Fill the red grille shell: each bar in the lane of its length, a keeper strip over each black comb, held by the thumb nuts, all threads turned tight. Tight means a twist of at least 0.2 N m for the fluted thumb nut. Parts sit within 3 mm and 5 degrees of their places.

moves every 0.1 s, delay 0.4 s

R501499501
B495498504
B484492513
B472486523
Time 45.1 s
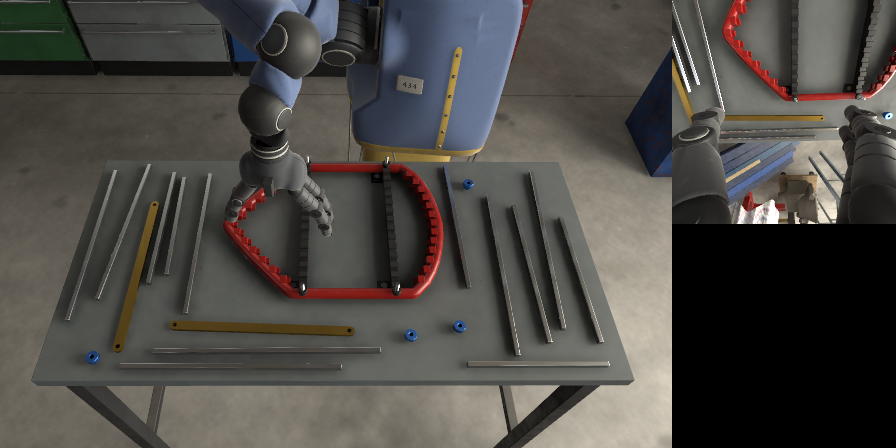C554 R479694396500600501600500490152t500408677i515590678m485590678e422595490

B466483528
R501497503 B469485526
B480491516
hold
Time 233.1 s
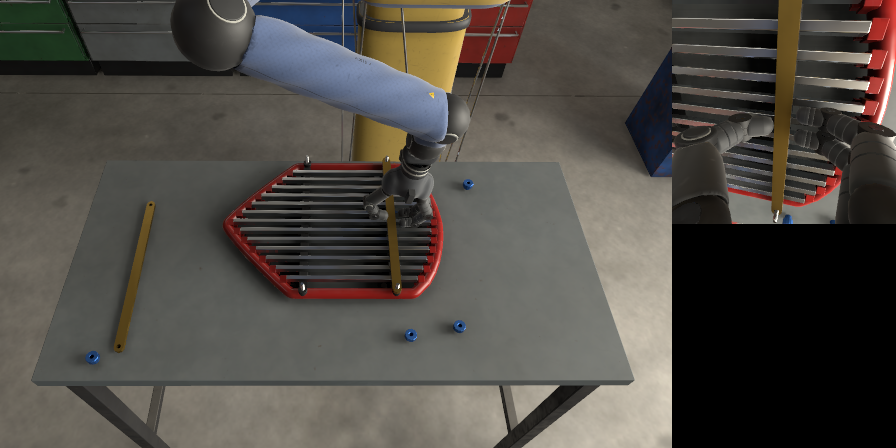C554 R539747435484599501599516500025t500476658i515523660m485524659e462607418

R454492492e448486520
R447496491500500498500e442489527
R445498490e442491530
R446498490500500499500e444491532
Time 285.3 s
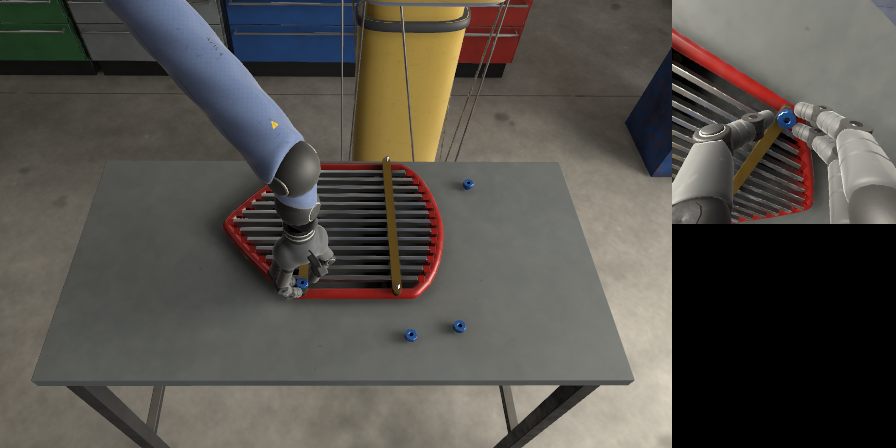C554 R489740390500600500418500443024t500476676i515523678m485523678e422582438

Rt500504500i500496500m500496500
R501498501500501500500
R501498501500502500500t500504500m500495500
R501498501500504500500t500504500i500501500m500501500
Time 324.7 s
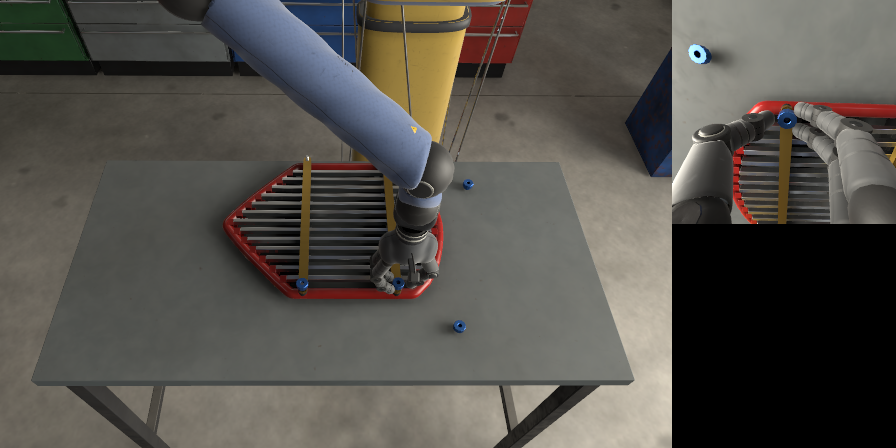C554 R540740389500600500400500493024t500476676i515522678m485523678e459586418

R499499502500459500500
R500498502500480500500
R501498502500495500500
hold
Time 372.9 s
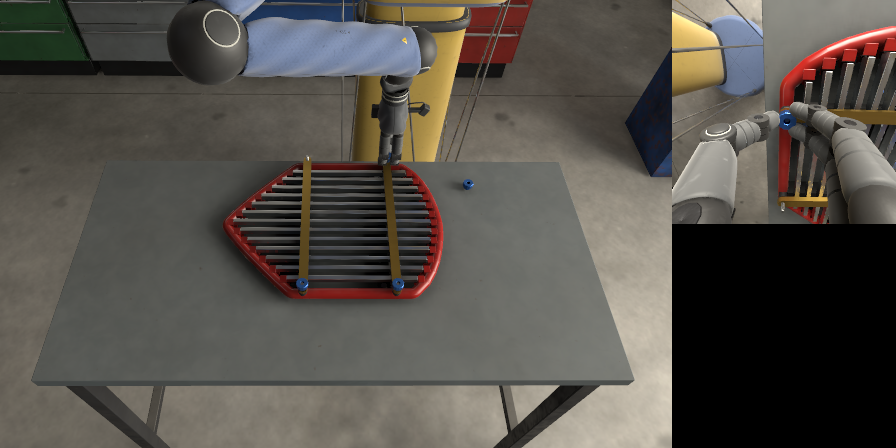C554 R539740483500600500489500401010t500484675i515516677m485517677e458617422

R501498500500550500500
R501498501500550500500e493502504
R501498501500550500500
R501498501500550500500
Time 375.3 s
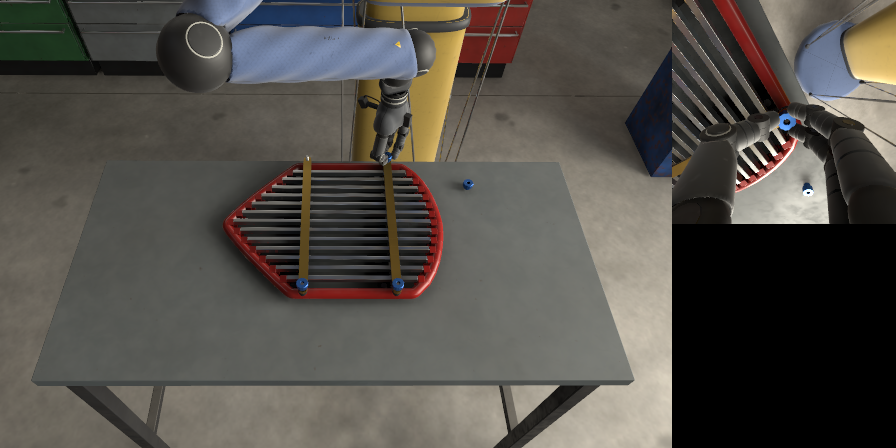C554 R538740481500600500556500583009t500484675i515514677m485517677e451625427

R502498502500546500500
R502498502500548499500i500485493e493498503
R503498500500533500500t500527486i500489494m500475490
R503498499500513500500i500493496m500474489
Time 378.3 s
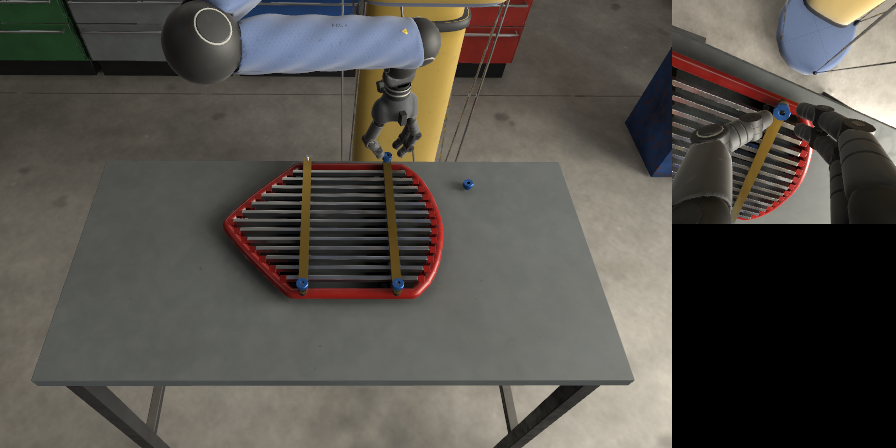C554 R541734481500600500592500538029t500473676i515525678m485525678e457617422

R535499493500454500500e534485490
R535499493500455499500e528491494
R534499493500455499500
R534499492500454500500
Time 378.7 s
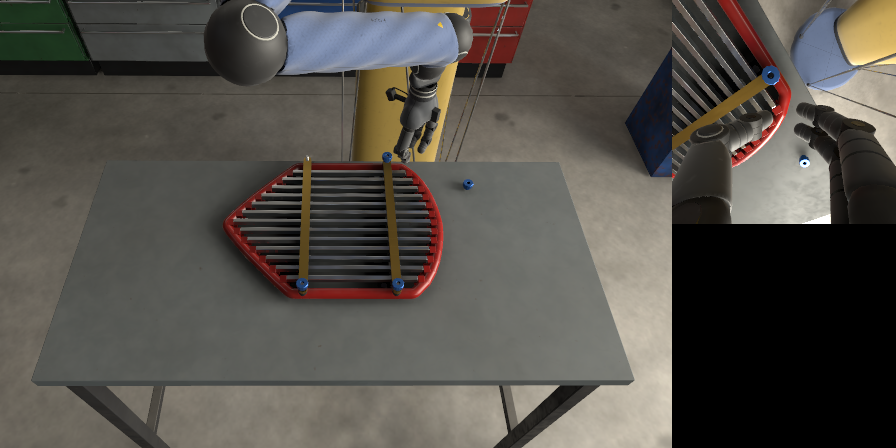C554 R554733478499600500552500585029t500473676i515525678m485525678e476611415

R535499492500454500500
R536500492499454500500e531492497
R535502493499454500500e526498498
R532510493500457500500e521508501
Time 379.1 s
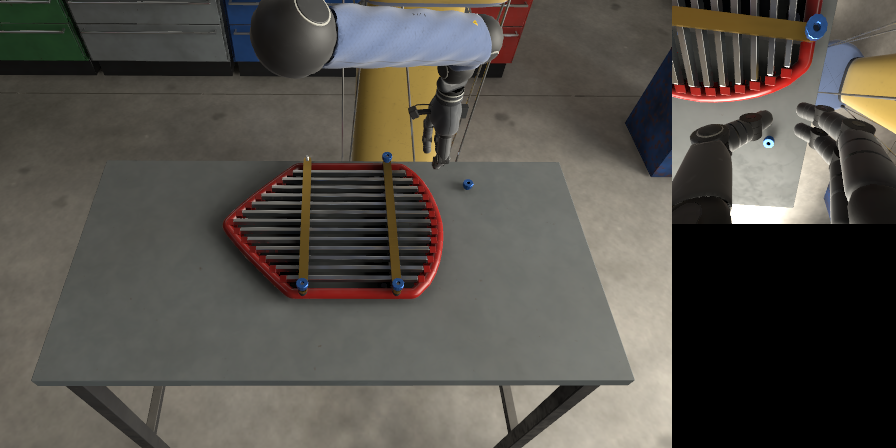C554 R569733474500600500488500599029t500473676i515525678m485525678e492605412

R528519494500462500500e518514502
R520524496500474499500
R510523498499487499500
R503515500
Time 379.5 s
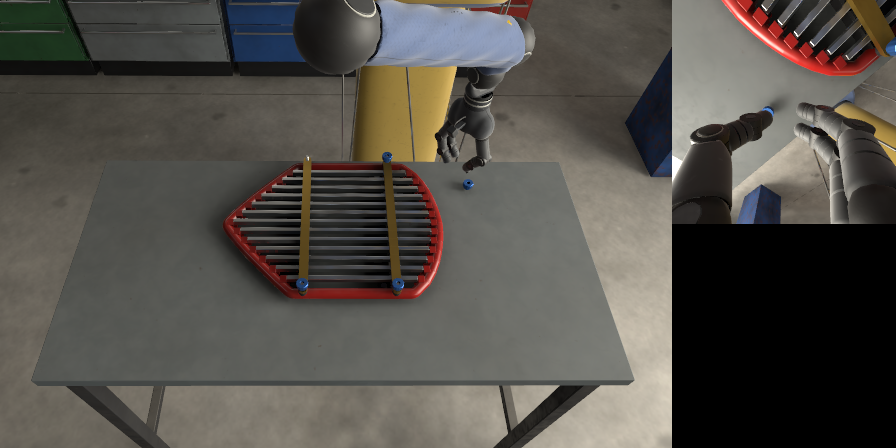C554 R583733471499600500428500569029t500473676i515525678m485525678e507603411

hold
hold
R501499502500500500500
R501500501
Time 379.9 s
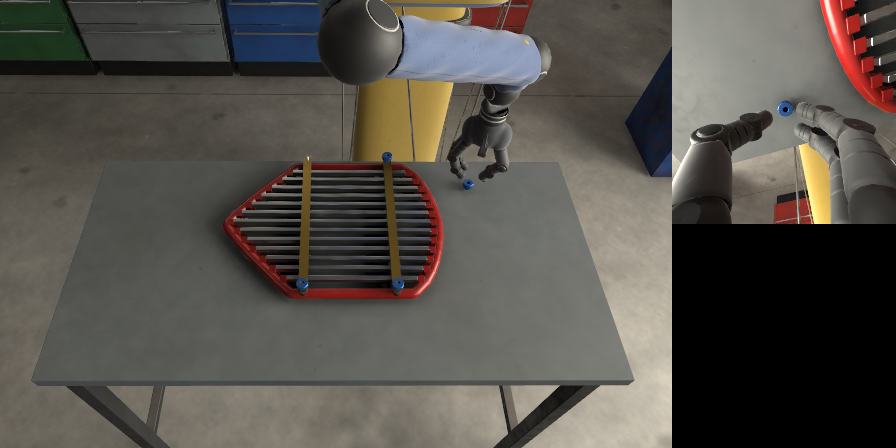C554 R592743468499600500407499536029t500473676i515525678m485525678e513610412

R501507500
R500514500
R500515501
R500512501
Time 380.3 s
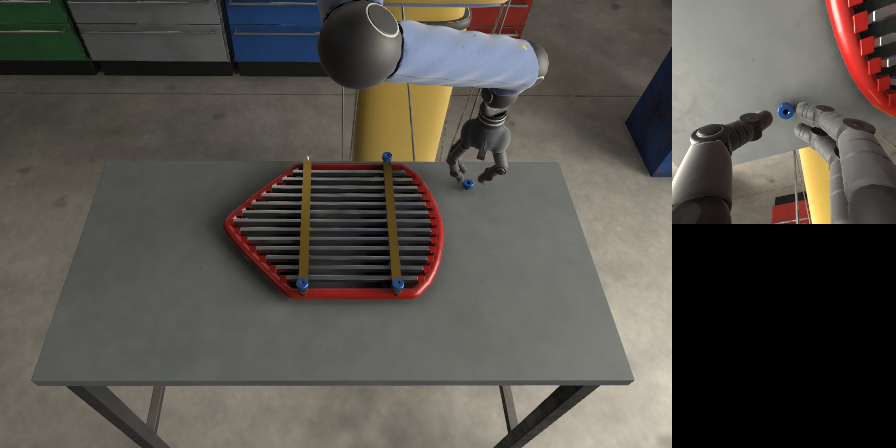C554 R592744469500600500407500536029t500473676i515525678m485525678e513611412

R501508501
R501505501
R501502501
hold
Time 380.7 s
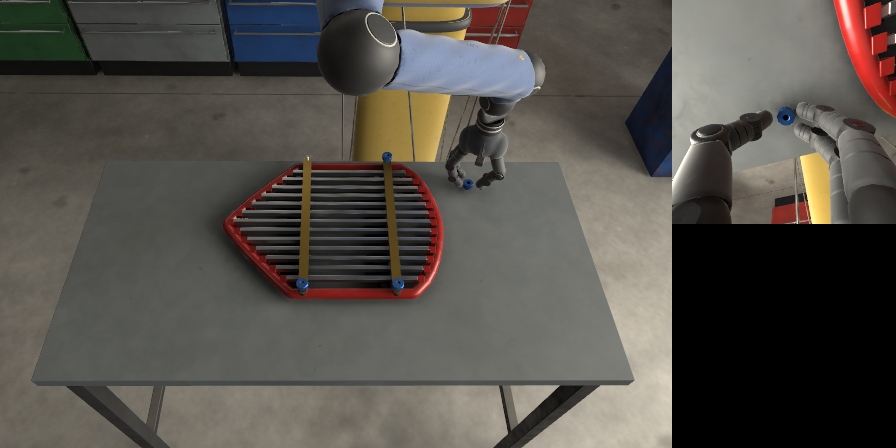C554 R592750468500600500407500536029t500473676i515525678m485525678e513614413

hold
Rt500503500i500497500m500497500
Rt500504500i500496500m500495500
R500499502t500504500i500496500m500495500
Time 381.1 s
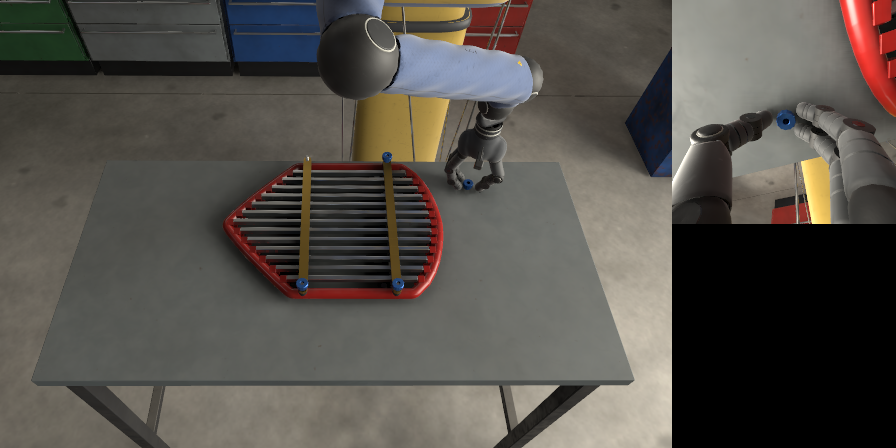C554 R592752468500600500407500536029t500473676i515525678m485525678e513616414

Rt500504500i500496500m500495500
Rt500504500i500496500m500495500
Rt500504500i500496500m500495500
Rt500499500i500496500m500499500
Rt500504498i500498499m500496498
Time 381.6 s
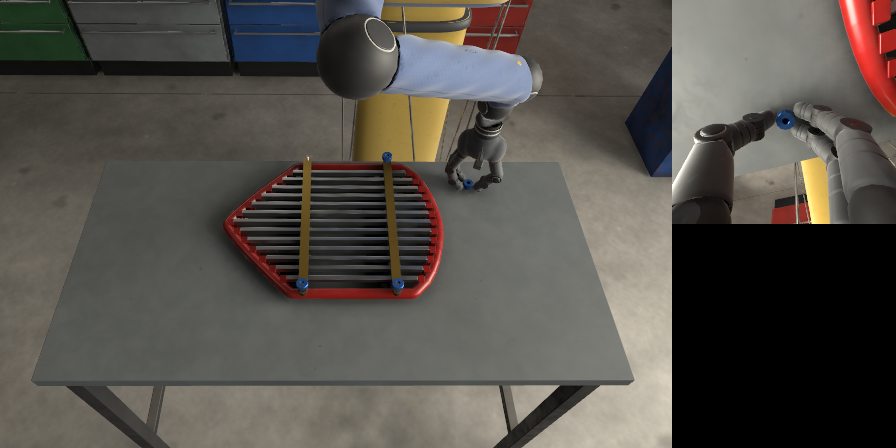C554 R591752469500600500407500536021t500477676i515521678m485520678e513617414

Rt500515494i500490496m500488495
Rt500522491i500486494m500484494
Ri500485494
Ri500484494
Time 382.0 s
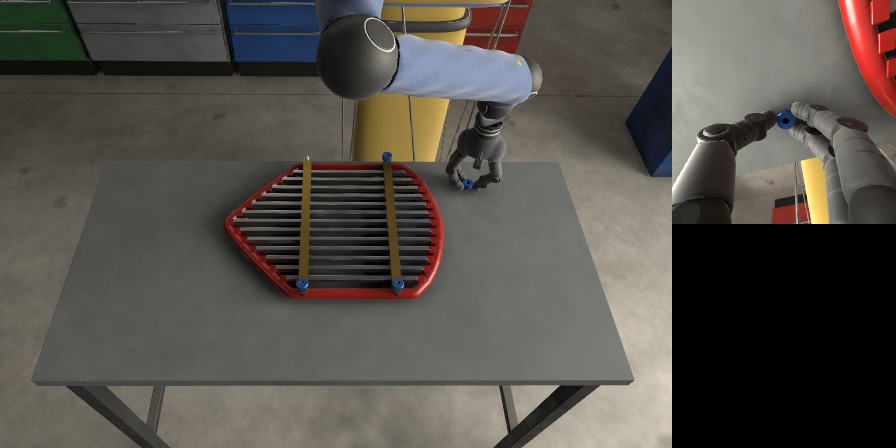C554 R591752469500600500407500536017t500479677i515518678m485518679e513617414

hold
hold
hold
hold
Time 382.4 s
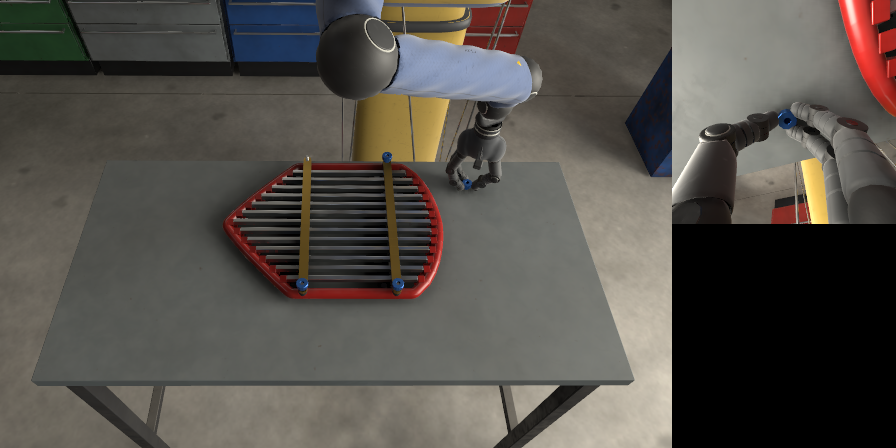C554 R591752469500600500407500536010t500483675i515518678m485514677e513617414

Rt500510496i500491497m500493497
Rt500501500i500499500m500499500
Rt500499500i500501500m500501500
Rt500498500i500503500m500502500
Rt500497500i500503500m500504500
Rt500494500i500505500m500508500
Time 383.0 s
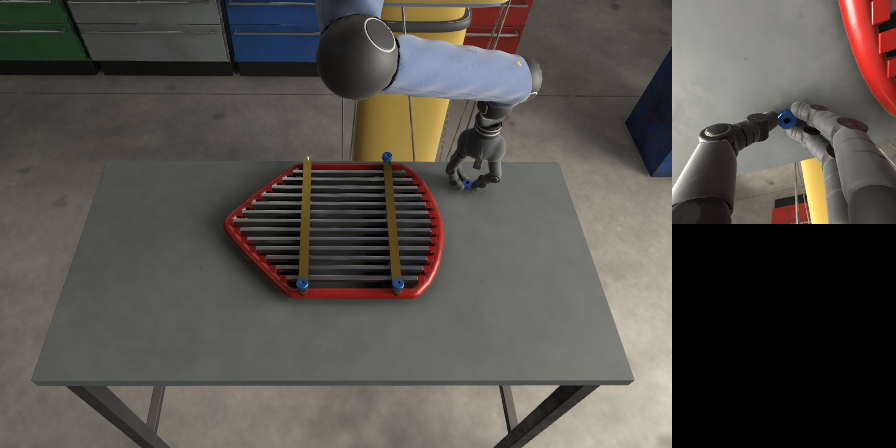C554 R591752469500600500407500536011t500483676i515518678m485514677e513617414

Rt500494500i500505500m500509500
Rt500496500i500503500m500506500
hold
hold
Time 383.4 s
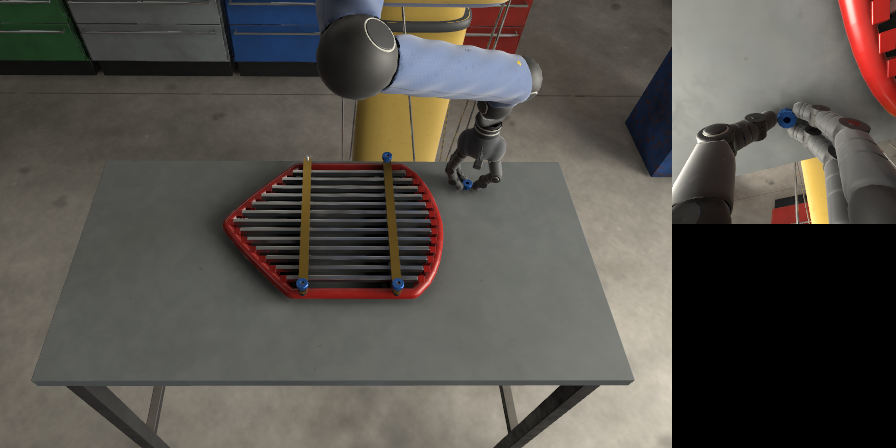C554 R591752469500600500407500536017t500479676i515521678m485517678e513617414

hold
hold
hold
hold
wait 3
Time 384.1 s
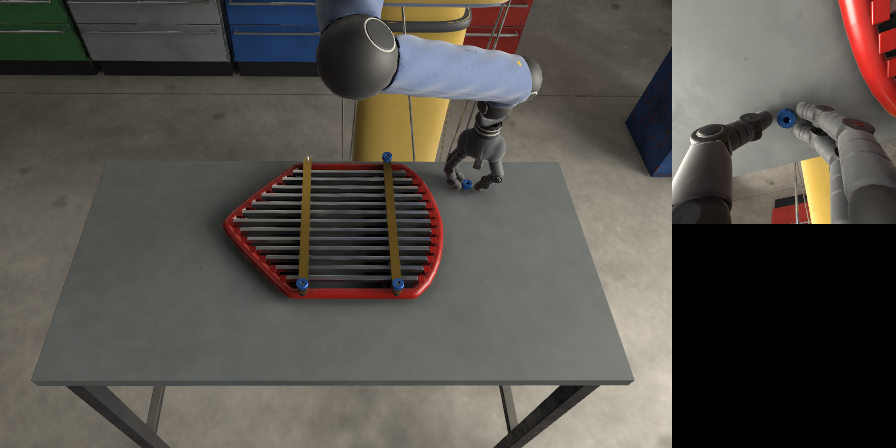C554 R591752469500600500407500536029t500474676i515525678m485525678e513617414

R501498501
R501496501
R501494501
R501491501
R501489501
R501487501501500500500
R501488501
R501490500
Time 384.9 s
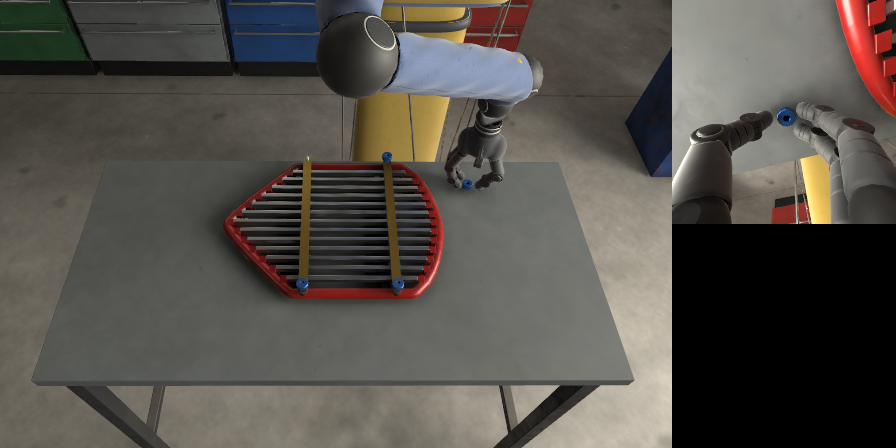C554 R591750469500600500407500536029t500474676i515525678m485525678e513616413

R502492501
hold
hold
hold
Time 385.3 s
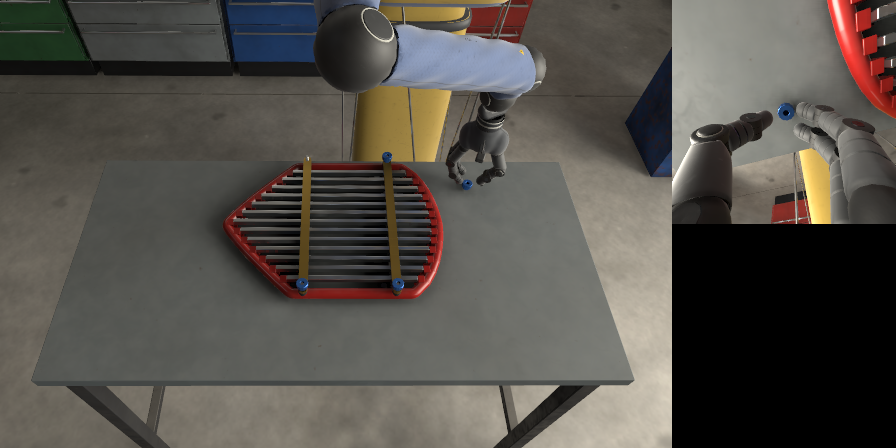C554 R591745469500600501407500536029t500474676i515525678m485525678e512612413

hold
R499507500
R498515499499501500500
R499517500e500509502
R501513500e501507502
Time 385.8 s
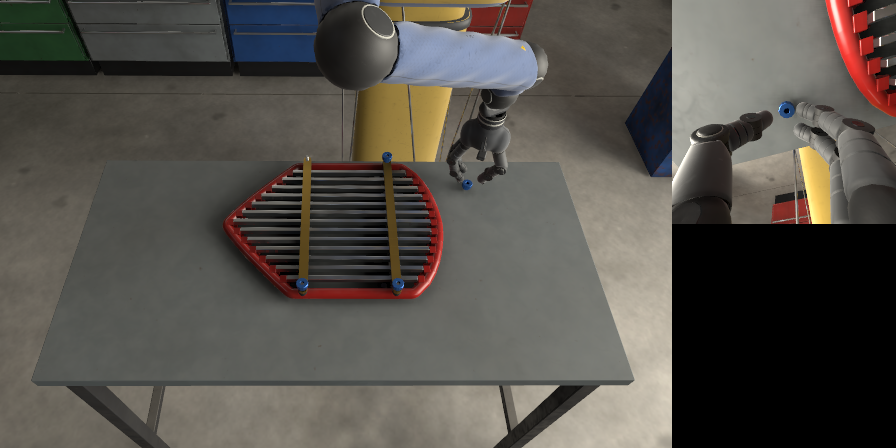C554 R592744469500600501407500536029t500474676i515525678m485525678e512611412

R501508501
R501504501
hold
hold
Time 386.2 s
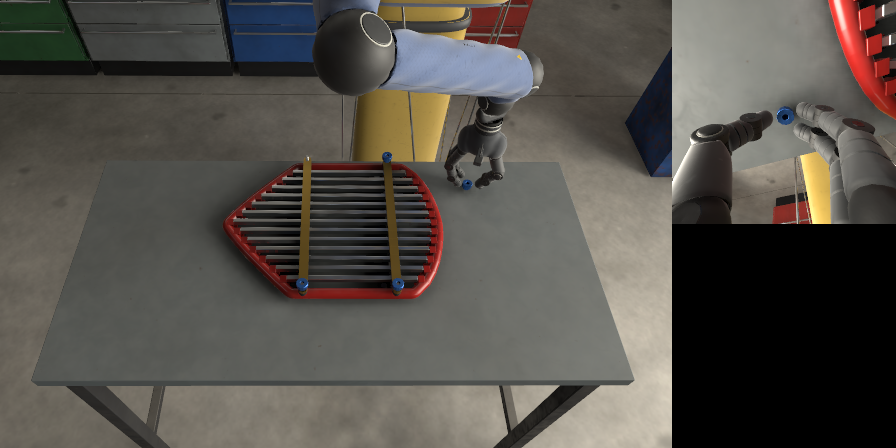C554 R591749468500600500407500537029t500474676i515525678m485525678e512614413

hold
Rt500504501i500495500m500496501
hold
R500500501t500505500i500495500m500495500
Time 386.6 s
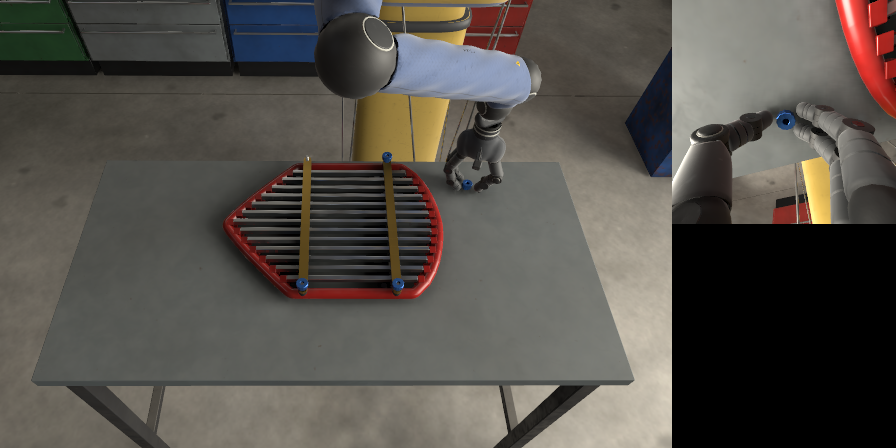C554 R591752468500600500407500537029t500474676i515525678m485525678e512616413

Rt500506500i500495500m500494500
Rt500506500i500495500m500494500
Rt500506500i500495500m500494500
Rt500505498i500496499m500496499
R501499501t500516493i500488495m500488495
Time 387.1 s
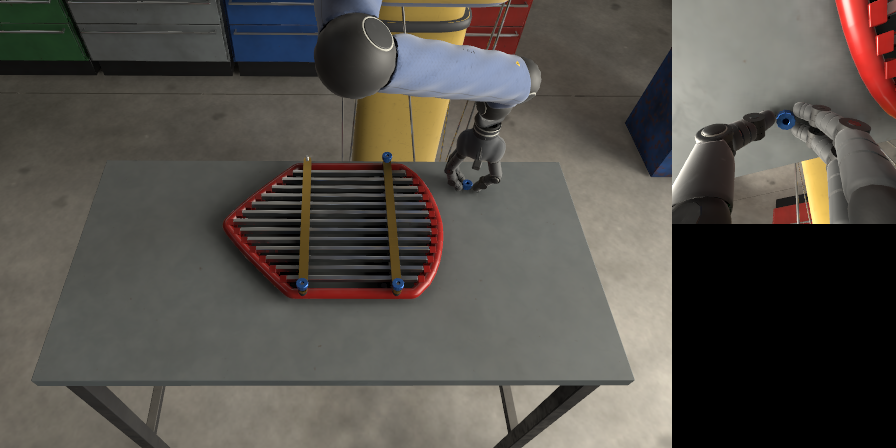C554 R591752468500600500407500537020t500478677i515521678m485521678e512616413

Rt500526487i500480491m500480491
Rt500528485i500477489m500478489
Rt500528485i500477489m500477489
Rm500477490
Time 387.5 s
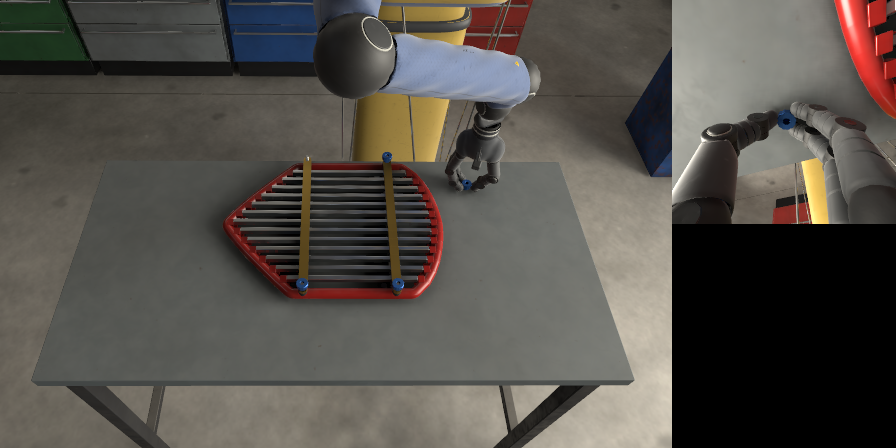C554 R591752468500600500407500537013t500482678i515518679m485517679e512616413

Rt500527486i500477490
hold
hold
hold
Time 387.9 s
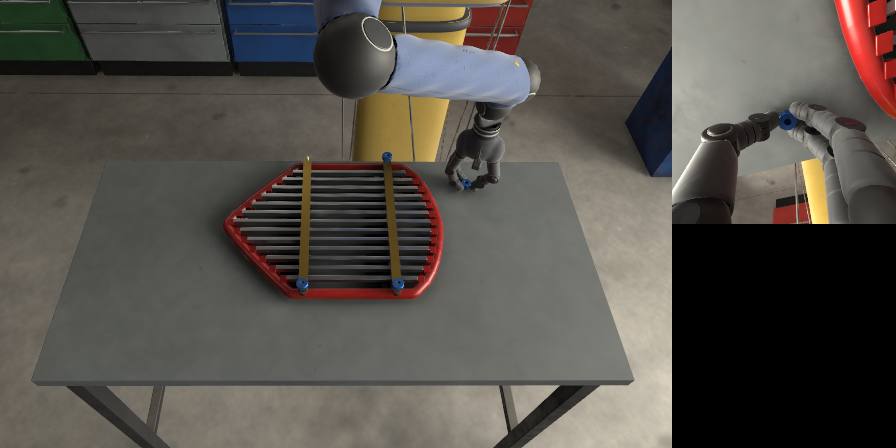C554 R591752468500600500407500537009t500484676i515516678m485516678e512616413

R501497501
R501494501
R500484501
R497473501500498501500
R488464503500494501500
R476462505500491500500
R462470506500486500500
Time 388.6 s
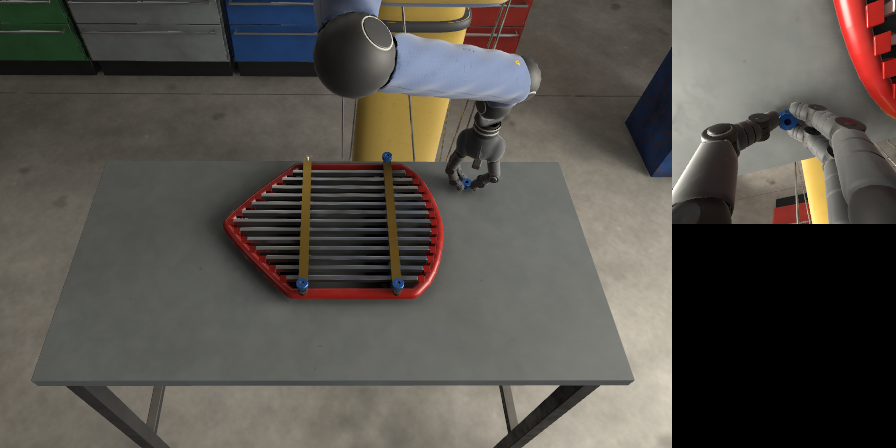C554 R591751468500600500407500537009t500484676i515516678m485516678e512615413

R452482508500482501500e459478498
R447492509500480501500e455485501
R446497509500480501500
R447499509501480501500
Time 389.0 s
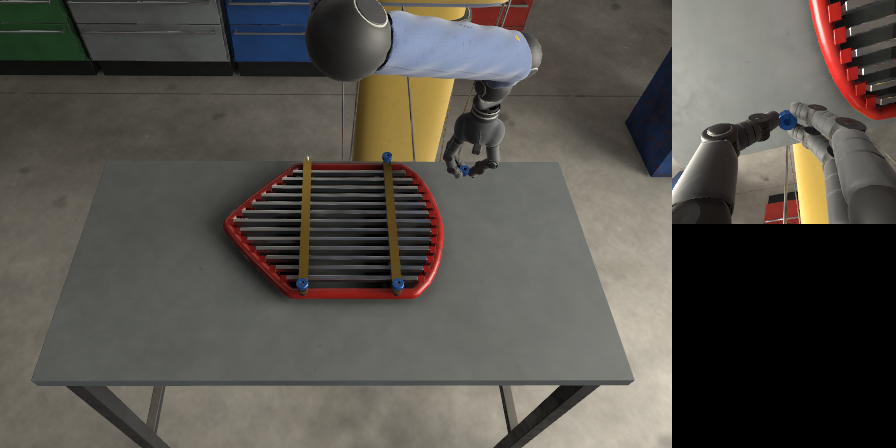C554 R585738469500600500405500530009t500484676i515516678m485516678e507605411

R446499509501480501500
R446499509500480501500e441495513
R446499509500480501500e440493516
R446499509500480501500e435493520
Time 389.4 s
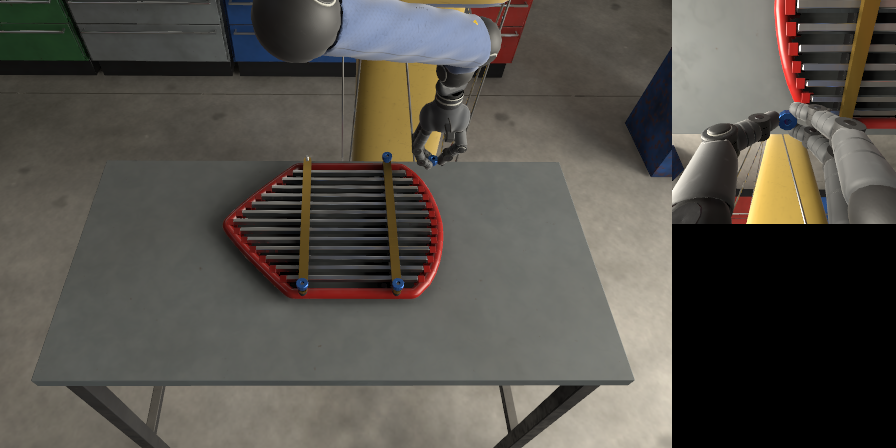C554 R564733472500600499400500502009t500484676i515516678m485516678e489598411

R446499509500480501500e431495526
R446499509500480501500e426496532
R447499509500480501500e426494537
R448500509500481501500e426494543
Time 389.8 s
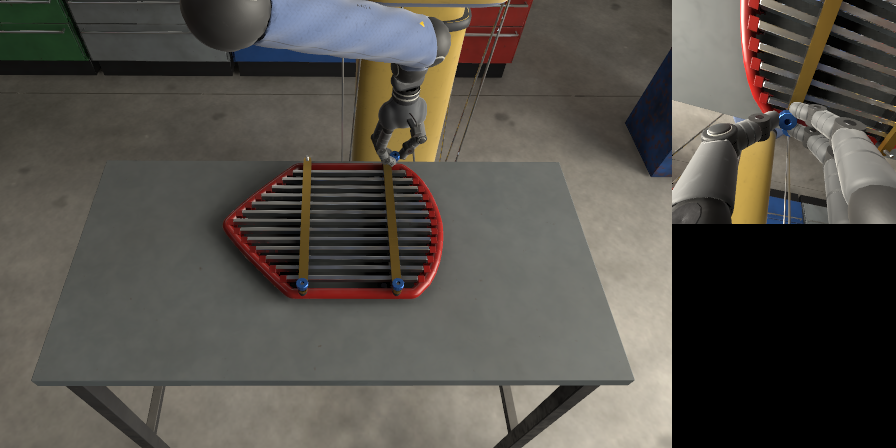C554 R540733475500600500404500473009t500484676i515516678m485516678e465596416

R451499509500482501500e431488544
R453500508500482501500e436485547
R455500507500483501500e437488552
R462503506500486500500e440498558
